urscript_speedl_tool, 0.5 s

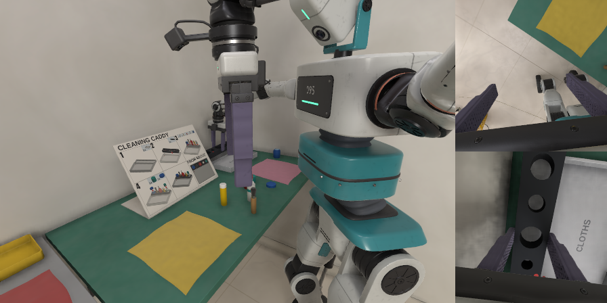R -78 406 1304, -6 100 7, 81 9 -58, 59. L 10 135 352, 0 100 0, -8 0 100, 128. Base. Camera 480, -1 32 95, 100 5 0

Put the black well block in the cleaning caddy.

speedl(in_tool([0.001, 0.003, 0.036, 0.06, 0.01, 0.00]), a=5) # right
rq_move(156) # right
speedl(in_tool([0.000, 0.000, 0.000, 0.00, 0.00, 0.00]), a=5) # left
rq_move(0) # left
set_base([0.000, 0.000, 0.000])
